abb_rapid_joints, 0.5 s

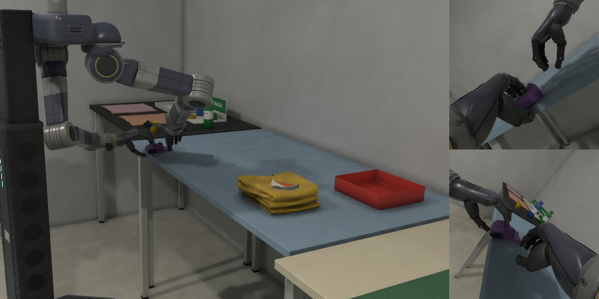R joints 18 72 -118 78 -26 -8 106, 511 105 48, 21 36 -91, 46 78 42, 20, tips 15 29 124, 21 64 125, 4 65 125, -13 65 122, -28 67 109. L joints 80 -23 -34 88 86 -57 -113, 475 218 15, 74 -16 -65, -63 14 -76, 47, tips 15 -16 125, 21 -78 125, 4 -78 125, -12 -79 121, -28 -80 109. Torso joints 601. Base. Camera -599 -1622 564, 61 75 -25, 78 -63 2
T_ROB_R: MoveAbsJ [18.3,71.6,-118.1,78.4,-26.3,-8.4,106.2], vmax, fine, tool0;
T_ROB_R: g_MoveTo 20.3;
T_ROB_R: Set_thumb [15.2,29.3,124.4];
T_ROB_R: Set_index [21.0,64.5,125.2];
T_ROB_R: Set_middle [4.1,64.8,125.5];
T_ROB_R: Set_ring [-12.8,64.9,121.9];
T_ROB_R: Set_little [-27.6,66.8,109.3];
T_ROB_L: MoveAbsJ [80.1,-23.4,-33.5,88.4,86.5,-57.1,-113.0], vmax, fine, tool0;
T_ROB_L: g_MoveTo 47.0;
T_ROB_L: Set_thumb [15.0,-15.8,124.6];
T_ROB_L: Set_index [21.0,-77.6,125.5];
T_ROB_L: Set_middle [3.9,-78.2,125.0];
T_ROB_L: Set_ring [-12.4,-78.7,121.2];
T_ROB_L: Set_little [-27.9,-80.1,108.9];
Set_torso [600.7];
Set_base [0.0,0.0,0.0];

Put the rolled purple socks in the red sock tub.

T_ROB_R: g_MoveTo 20.4;
T_ROB_R: Set_thumb [15.2,29.1,124.4];
T_ROB_R: Set_index [21.2,64.7,125.7];
T_ROB_R: Set_middle [4.1,64.9,125.5];
T_ROB_R: Set_ring [-12.7,65.0,121.1];
T_ROB_R: Set_little [-27.8,66.4,109.5];
T_ROB_L: MoveAbsJ [80.4,-22.6,-34.4,86.2,87.1,-56.3,-114.2], vmax, fine, tool0;
T_ROB_L: Set_thumb [15.1,-15.9,124.2];
T_ROB_L: Set_index [20.9,-78.2,125.2];
T_ROB_L: Set_middle [3.9,-78.3,125.2];
T_ROB_L: Set_ring [-12.4,-78.9,121.2];
T_ROB_L: Set_little [-27.8,-80.3,108.9];
Set_base [0.1,0.0,0.0];
